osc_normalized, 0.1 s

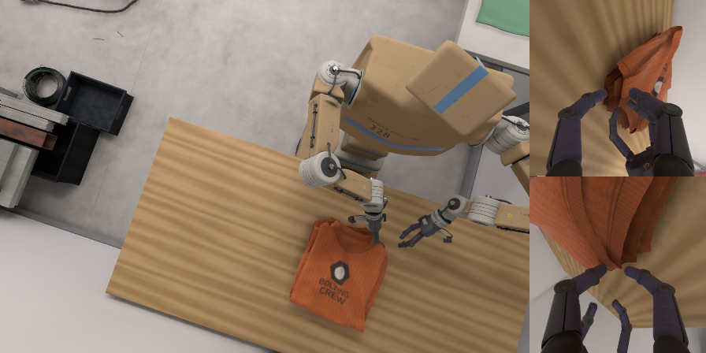R 434 85 74, 45 46 -76, -81 -14 -57, 25, tips 0 -24 146, 0 17 144. L 422 175 106, 65 -31 -69, 63 -29 72, 32, tips 0 25 146, 0 -24 146. Base. Camera 460 -356 1216, -10 -3 -99, -31 95 0

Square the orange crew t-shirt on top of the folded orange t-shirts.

[0.017, 0.012, 0.000, 0.000, 0.000, 0.000, 0.42, 0.000, 0.000, 0.000, 0.000, 0.009, 0.003, 0.000, 0.000, 0.000, 0.000, 0.000, 0.000, 0.49, 0.000, 0.000, 0.000, 0.000, 0.000, 0.000, 0.000, 0.000, 0.000]
